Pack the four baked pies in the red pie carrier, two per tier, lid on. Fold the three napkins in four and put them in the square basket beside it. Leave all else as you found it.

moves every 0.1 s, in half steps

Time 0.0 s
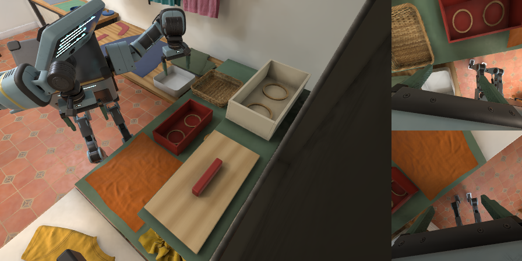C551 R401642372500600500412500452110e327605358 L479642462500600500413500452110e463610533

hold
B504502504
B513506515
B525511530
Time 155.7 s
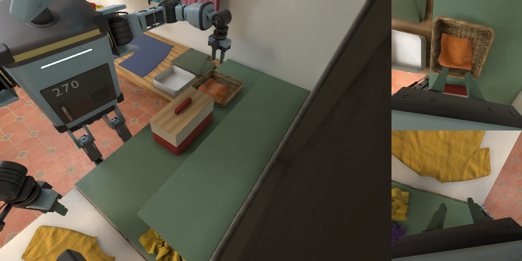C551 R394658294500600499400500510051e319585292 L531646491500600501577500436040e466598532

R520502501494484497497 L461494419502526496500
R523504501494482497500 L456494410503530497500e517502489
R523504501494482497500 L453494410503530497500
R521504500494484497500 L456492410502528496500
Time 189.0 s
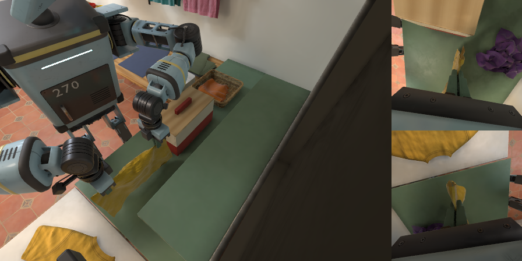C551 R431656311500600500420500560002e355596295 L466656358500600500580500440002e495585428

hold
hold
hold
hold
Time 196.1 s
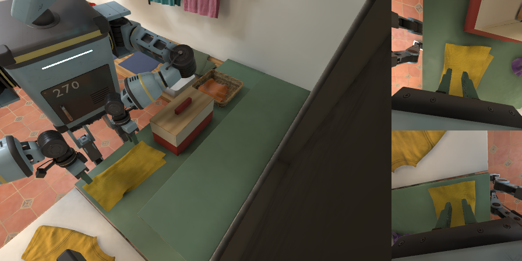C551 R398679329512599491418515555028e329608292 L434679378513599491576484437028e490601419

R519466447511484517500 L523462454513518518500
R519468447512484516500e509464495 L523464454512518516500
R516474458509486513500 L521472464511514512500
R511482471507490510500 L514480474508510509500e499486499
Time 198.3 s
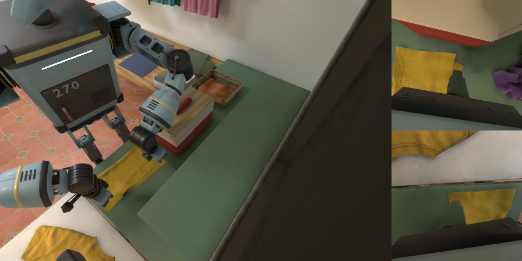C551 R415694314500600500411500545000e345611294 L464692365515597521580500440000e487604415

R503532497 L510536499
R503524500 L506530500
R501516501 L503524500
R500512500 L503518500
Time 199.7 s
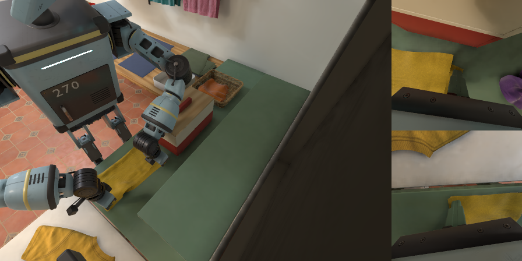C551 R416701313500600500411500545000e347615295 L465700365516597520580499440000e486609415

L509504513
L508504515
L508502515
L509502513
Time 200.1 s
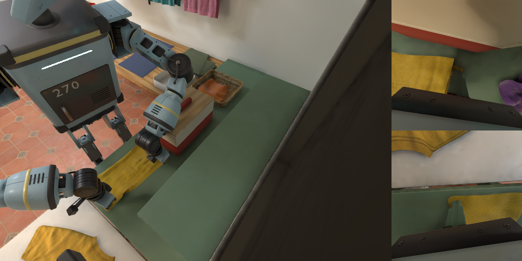C551 R416701313500600500411500545000e347615295 L467700368516597520580499440000e488608417

L509502513
L508502512
L507502510
R500504500 L505502509
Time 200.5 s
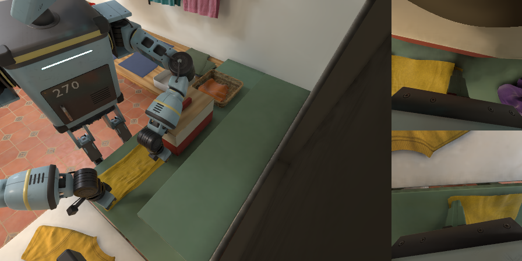C551 R416701313500600500411500545000e347615295 L468700370516597520580499440000e489608419

hold
hold
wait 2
R499498499 L501494501
R499492499 L499486499
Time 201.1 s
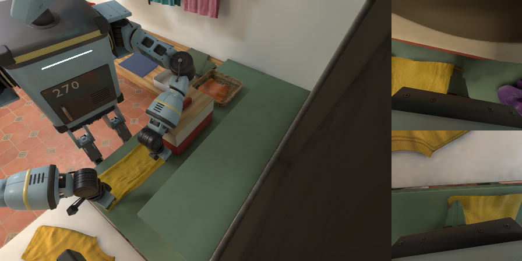C551 R415700313500600500411500545000e347615295 L468699370516597520580500440000e490608419

R500484500 L493474493500496500500e500480494
R499478499 L486466488499492501510e499476493
R495472494500498500500 L475464482496484504500
R491468490500494500500 L466466477493474504515
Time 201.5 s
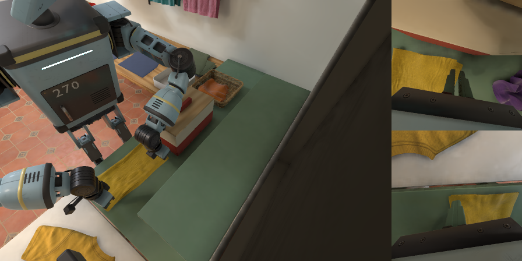C551 R415696313500600500411500545000e345613294 L465693368513597519584499445010e490604418

R487468482500490500500e482474489 L460468474491470505500
R483466478500486500500e478472491 L460468471491470505508
R481464477500486500500 L460474474491468505500
R481464474500486500500 L461478478491468502506
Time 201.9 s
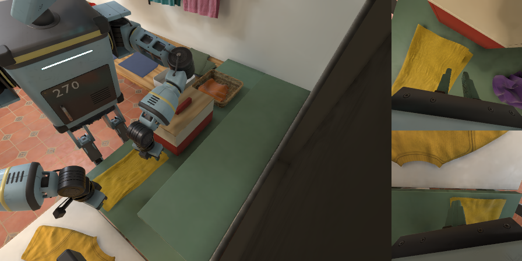C551 R412688308501600500407501536000e340607292 L457686362506599515594500466026e489602416

R478470476500484500500 L465488486493468501500
R483470478499484501500 L472492487494468500505
R485474481497482500500 L476494489497468500500
R487476482497480500500 L475496490497468500506
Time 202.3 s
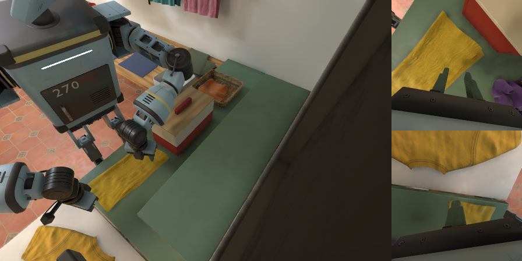C551 R408681304501600499403501524000e335603291 L450684359502599512600499490037e487602414

R487478482496480501500 L473498492496468498500
R488478484494480500500 L473498492496468498506
R487480482494480500500 L475498493497468500500
R487478482496480501500 L473498492497468500505
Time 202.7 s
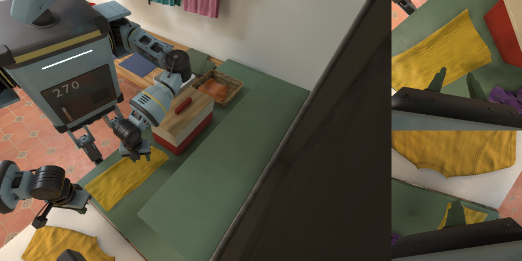C551 R405676300501600495400502509000e331600291 L444683357501600509599498515049e486603413

R487480482497480500500 L473498492496468498500
R488478484496478498500 L473498492496466498506
R488478484494478500500 L473498492496466498500
R487478482496480501500 L475498490496468498506
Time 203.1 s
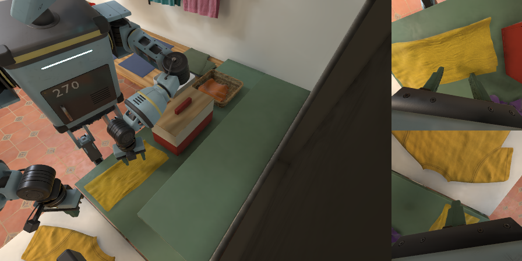C551 R402672296502600492400502493000e326598291 L438682356500600506592498540060e484604411

R487480482497480500500 L476498492497468500500
R487478482496480498500 L476498492497468500505
R488478484494480500500 L473498492496468498500e489498485
R488478484496480501500e483484502 L473498492496468498506e489496485
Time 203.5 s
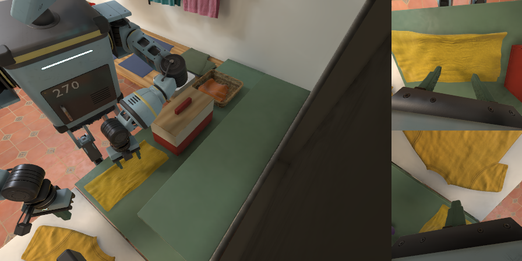C551 R399667292504599490403502477000e322596291 L433682354499600503579499561071e482605408

R488480484496480501500e483484502 L475498493496468498500
R488480484496480498500e479488503 L476498492497468500500
R489484488497484500500 L479500492497474500500
R492488491499488501500 L485500495499482499500
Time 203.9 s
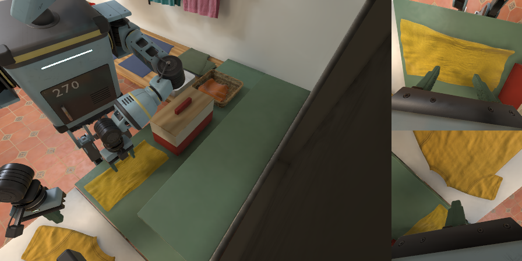C551 R396663289506599488407501464000e318593292 L428682352500600500563500577077e479605406

L493498498500490500500
R499498499 L499500499500496500503
hold
hold
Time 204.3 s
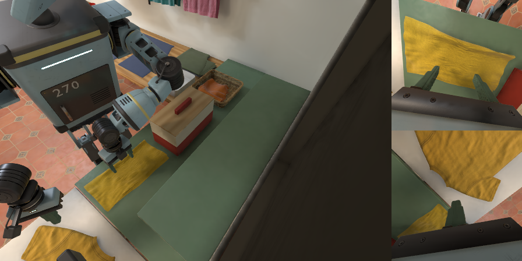C551 R396662289506599487408500461000e317593292 L427682352500600500560500580080e479605405

hold
hold
L501510501
L501524501
L503538500
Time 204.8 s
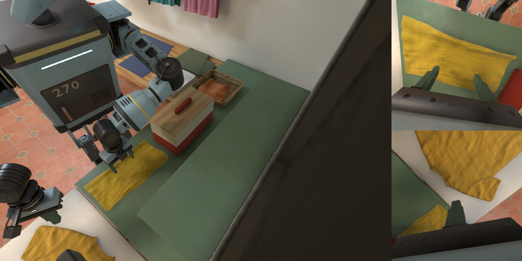C551 R396662289506599487408500461000e317593292 L427684352500600500560500580080e478607405

L504548502500502500500
L504552502
L504550502
L504540502
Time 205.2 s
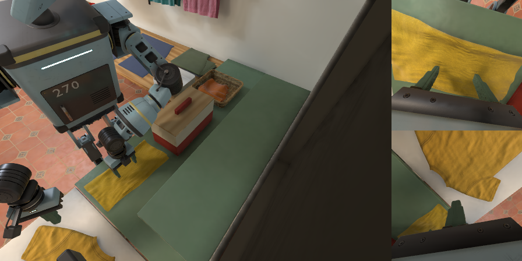C551 R396662289506599487408500461000e317593292 L428695352500600500560500580080e477613405

L503528500499500501500
L501518499
L501514499
L500512500
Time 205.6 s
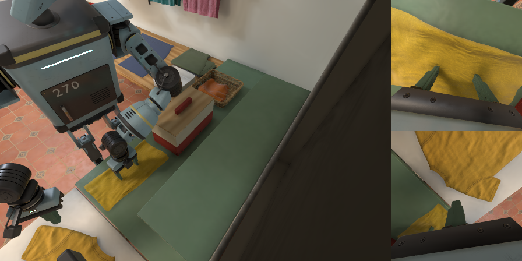C551 R396662289506599487408500461000e317593292 L428699352500600500561500580080e476616406

L500510500
hold
L500504500500500500497
L500504500500500500496
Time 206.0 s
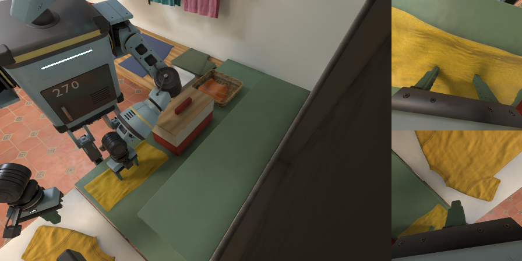C551 R396662289506599487408500461000e317593292 L428700352500600500561500580079e476616406

hold
L499504501499500501503
hold
L500504500
hold
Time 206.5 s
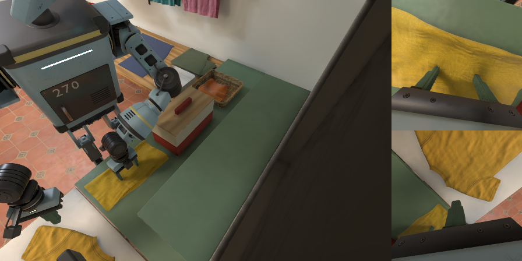C551 R396662289506599488408500461000e317593292 L428700352500600500561500580079e476616406

hold
L500504500500500500493
hold
hold
hold
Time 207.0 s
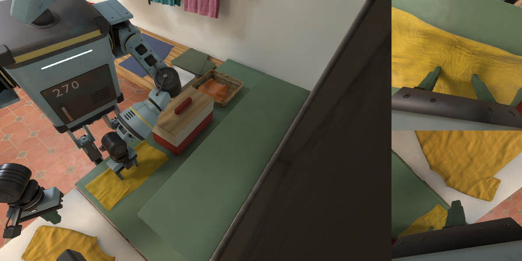C551 R396662289506599487408500461000e317593292 L428700352500600500561500580073e476616405

L499504501499500501497
hold
hold
hold
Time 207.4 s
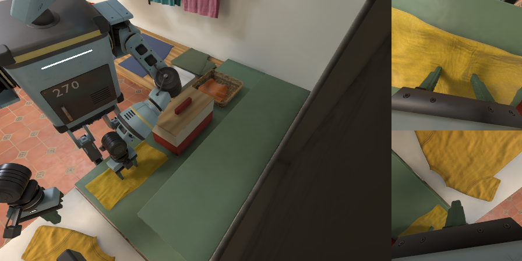C551 R396662289506599487408500461000e317593292 L428700352500600500561500580070e476616406

L500504500500500500496
hold
hold
hold
L499504501500500503495
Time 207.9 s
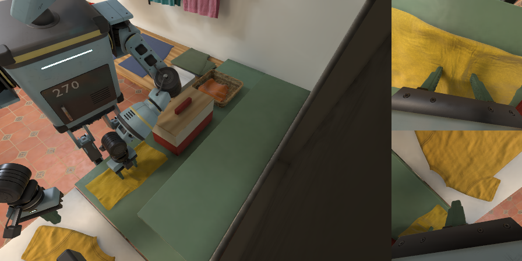C551 R396662289506599487408500461000e317593292 L428700352501600500561500579066e476616405

hold
hold
hold
L500504500500500500496
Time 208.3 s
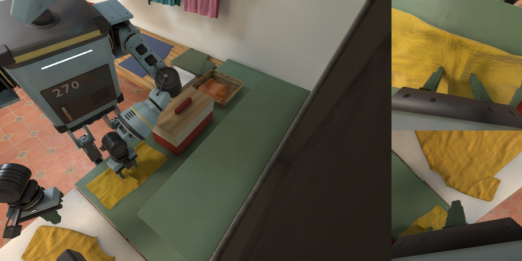C551 R396662289506599487408500461000e317593292 L428700352500600500561500579057e476616406

hold
hold
hold
L499504501499500501496
hold
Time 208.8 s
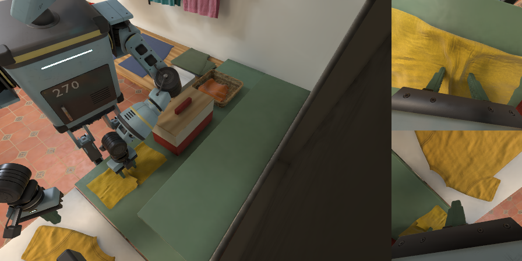C551 R396662289506599487408500461000e317593292 L428700352500600500561500579053e476616406

hold
hold
L500504500500500500495
hold
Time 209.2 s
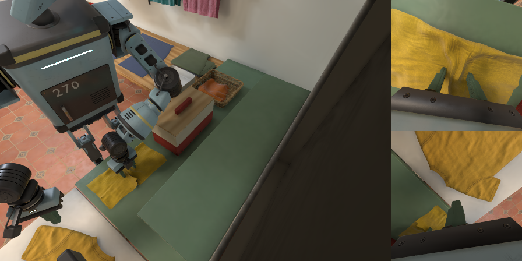C551 R396662289506599487408500461000e317593292 L428700352500600500561500579048e476616406

hold
hold
L500504500499500501497
L500504500499500501497
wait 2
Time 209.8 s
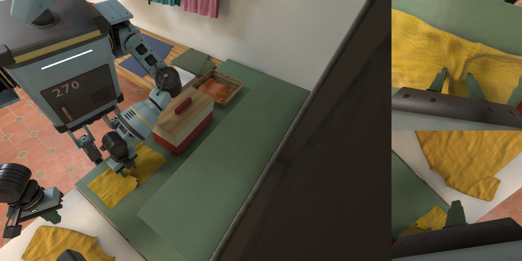C551 R396662289506599487408500461000e317593292 L428700352500600500561500579046e476616406

L500504500500498500494
hold
hold
hold
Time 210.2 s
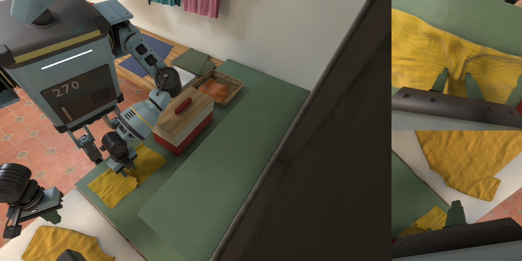C551 R396662289506599487408500461000e317593292 L428700352500600500560500580040e476616406

L497504500501500501497
L497504500501500501497
hold
hold
L500504500499500501494
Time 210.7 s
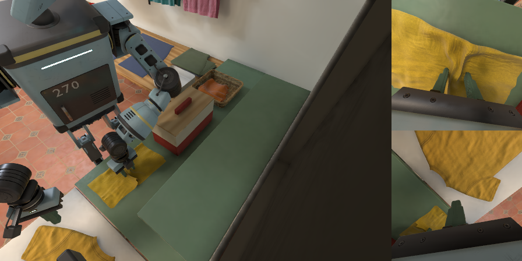C551 R396662289506599487408500461000e317593292 L428700352500600500560500580037e476617406

hold
hold
hold
L499504501500500500497
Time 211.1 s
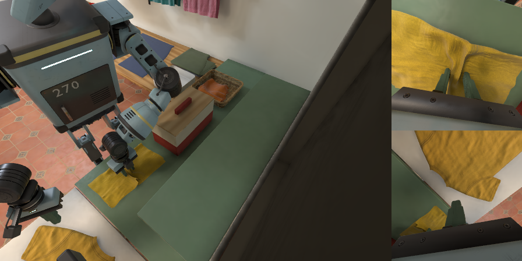C551 R396662289506599487408500461000e317593292 L428700352500600500560500580028e476617406

hold
hold
hold
L500504500500500500495
hold
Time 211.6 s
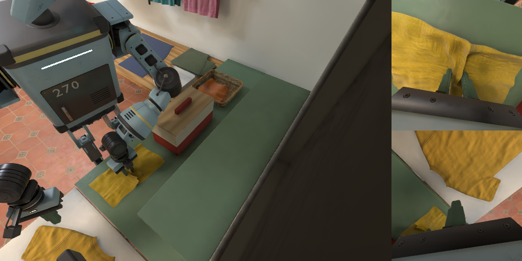C551 R396662289506599487408500461000e317593292 L428700352500600500560500580024e476617406

hold
hold
L500504500500500500495
hold
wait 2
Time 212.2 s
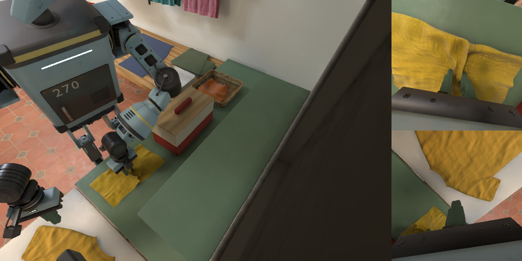C551 R396662289506599487408500461000e317593292 L428700352500600500560500580019e476616406

L500504503500500500496
hold
hold
L501504501
L501504501501500501495
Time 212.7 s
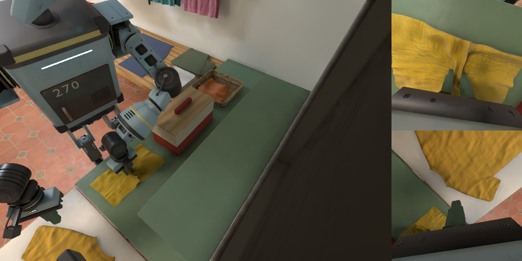C551 R396662289506599487408500461000e317593292 L428700352500600499561500580016e476616406

hold
hold
hold
L500504503500500500493
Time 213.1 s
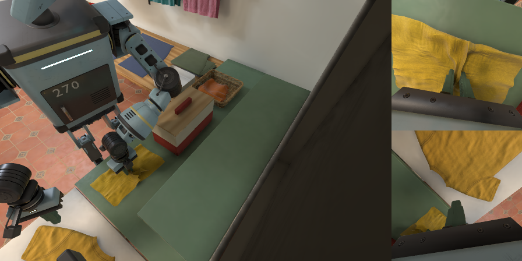C551 R396662289506599487408500461000e317593292 L428700352500600500561500580010e476617406

L500504503500500500493
L500504500500500500495
L500504500
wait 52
L500500500
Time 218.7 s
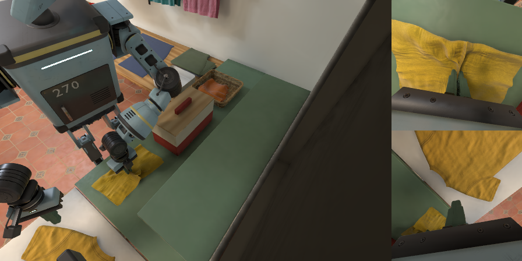C551 R396662289506599487408500461000e317593292 L428700352500600500561500579003e476617406

L500494500
L501486501
L501478501
L500474500
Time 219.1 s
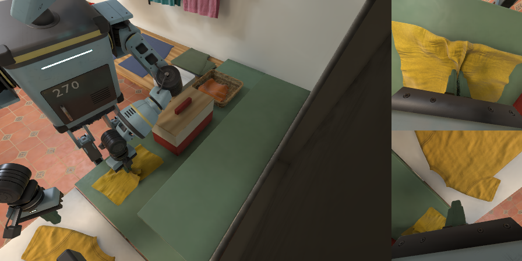C551 R396662289506599487408500461000e317593292 L428697352500600500561500579003e477615406

L500472500
L500466500
L500462500
L500460500e506470497
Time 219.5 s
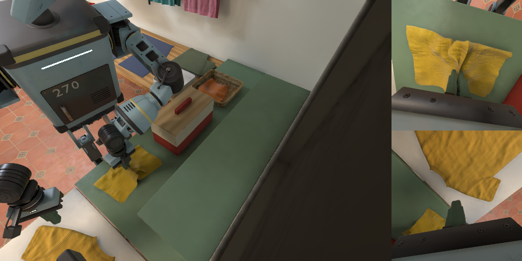C551 R396662289506599487408500461000e317593292 L428689352500600500561500580003e478611406

L500460500
L500458500
L500460500
L500460500
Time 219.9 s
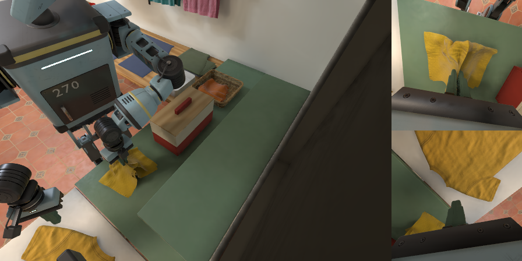C551 R396662289506599487408500461000e317593292 L428680352500600500561501580003e480605406

L500460500
L501460501
L500460500
L500460500
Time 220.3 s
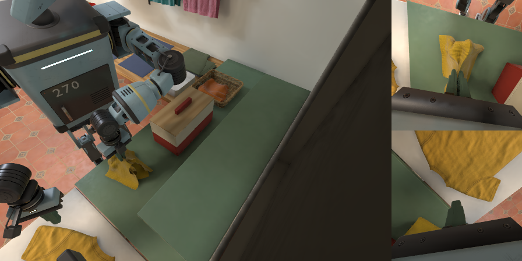C551 R396662289506599487408500461000e317593292 L428672352500600499560501580003e481600407

L500460500
L500460500
L501460501
L501460501
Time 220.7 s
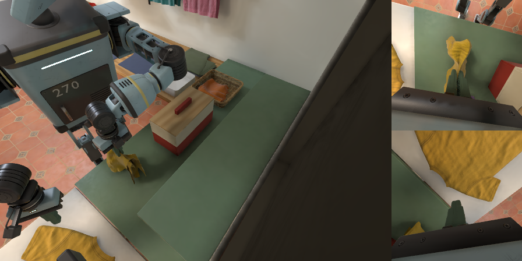C551 R396662289506599487408500461000e317593292 L428662352500600500560501580003e482596407

L501458499
L503452500
L504446502
L506442503
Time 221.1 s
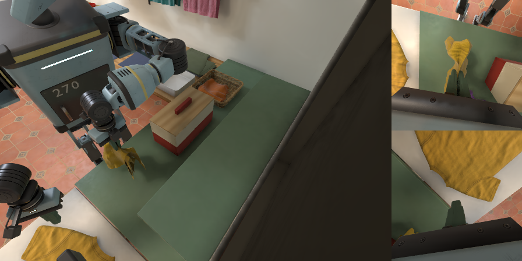C551 R396662289506599487408500461000e317593292 L429651352500600500560501580003e483590408

L507442502
L507442502
L507444502
L507442502
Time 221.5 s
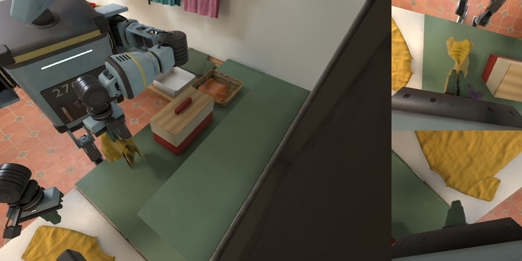C551 R396662289506599487408500461000e317593292 L431638353500600500560501580003e483583410

L508442503e500462508
L508442503
L507442502
L507442502
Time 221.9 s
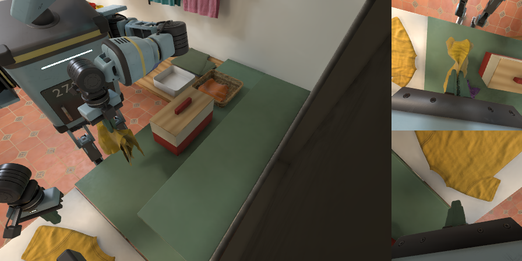C551 R396662289506599487408500461000e317593292 L432626353500600500560501580003e483576412

L507444502
L504456502
L504468502
L503484500
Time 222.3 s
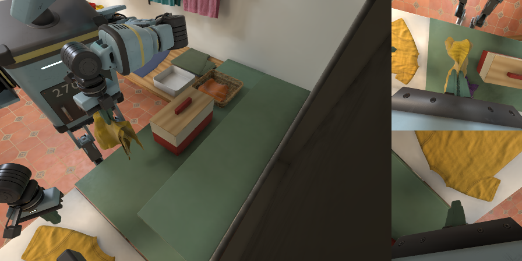C551 R396662289506599487408500461000e317593292 L434617354500600500560501580003e483571413

hold
L500500500
hold
hold
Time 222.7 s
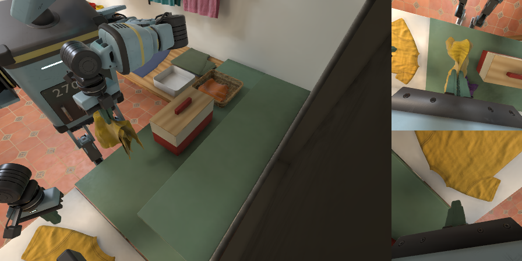C551 R396662289506599487408500461000e317593292 L434616354500600500560500580003e483571413

hold
hold
hold
hold
hold
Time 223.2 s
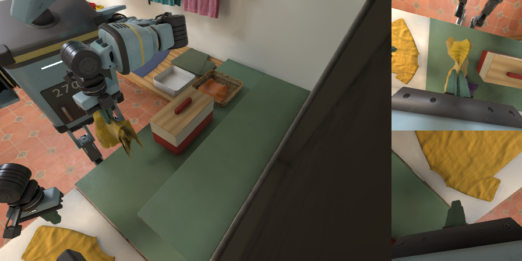C551 R396662289506599487408500461000e317593292 L434616354500600500560500580003e483570413

L504492504500504500500
L511480509500508500500
L518468516500512500500
L525462521500514500500
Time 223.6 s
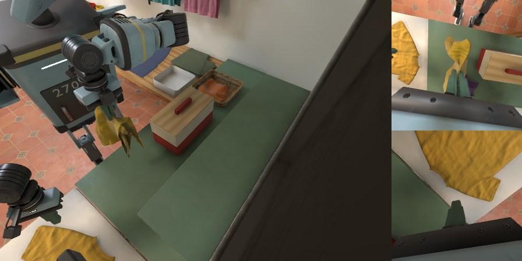C551 R396662289506599488408500461000e317593292 L436613356500600500565500576003e484569415

L530462527500516500500
L535468533500518500500
L545478543500520500500
L553490552500520500500
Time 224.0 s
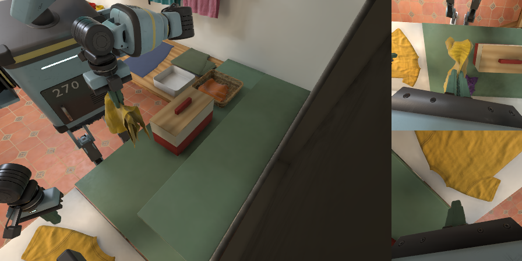C551 R396662289506599488408500461000e317593292 L444606363500600500574501567003e489568424

L558496558500520500500e532492574
L558498558501522499500e528486578
L557498556501522499500
L556500555500520500500
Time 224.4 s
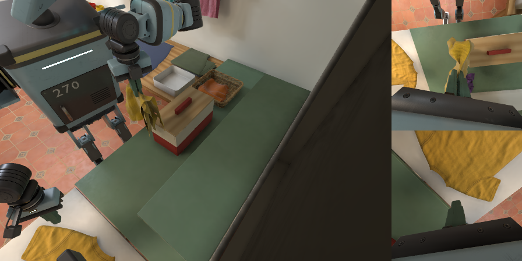C551 R396662289506599488408500461000e317593292 L456605375500600500584500554003e496568439

L558498555500520500500
L560498556500522500500e515506576
L558500558500522500500e508494580
L557498556500520500500
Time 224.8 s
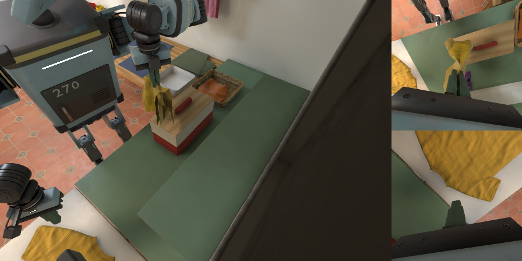C551 R396662289506599487408500461000e317593292 L470605387499600499592501540003e500569456

L557500556501520499500
L558498555500520497500
L558500555500520500500
L557500556500522500500
